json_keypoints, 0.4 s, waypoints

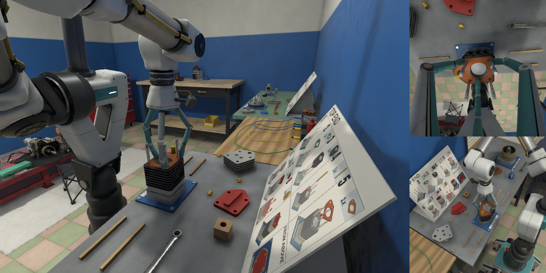R 305 -13 128, -5 1 -100, -58 -81 2, 67, tips 0 -42 199, 36 22 199, -31 18 199. Camera 611 -451 392, -37 86 -36, 92 39 -2
{"arm": {"points": [310.6, -14.2, 247.4, 330.1, 21.9, 126.6, 279.7, -48.8, 128.6], "thumb": [0.0, -41.9, 199.3], "index": [36.3, 21.6, 198.7], "middle": [-30.6, 17.7, 199.0]}}

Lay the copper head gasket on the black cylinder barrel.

{"arm": {"points": [309.4, -15.1, 246.6, 328.7, 20.0, 125.7, 279.3, -50.0, 127.8], "thumb": [0.0, -41.2, 199.3], "index": [36.2, 21.2, 199.4], "middle": [-30.6, 17.3, 198.9]}}
